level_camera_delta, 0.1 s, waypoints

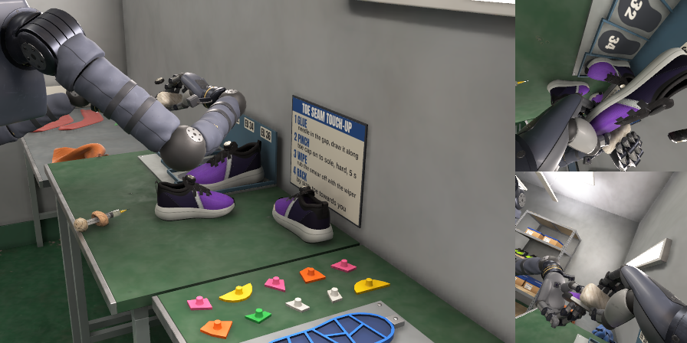R -234 364 1589, -67 54 51, -29 -82 49, 32, tips 17 23 124, 21 70 126, 4 69 125, -12 68 121, -28 66 109. L -277 392 1598, 93 -34 -11, -33 -94 13, 19, tips 15 -30 124, 21 -66 125, 3 -62 125, -12 -57 120, -28 -88 110. Base. Camera 1504, 0 34 94, 100 0 0

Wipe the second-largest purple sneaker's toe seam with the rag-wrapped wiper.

R484500478499498500486t499529491i499483496m501491498r500495499l500500500 L501497497500500499486t495476491i500518494m501511495r501503499l500500500 B500500500
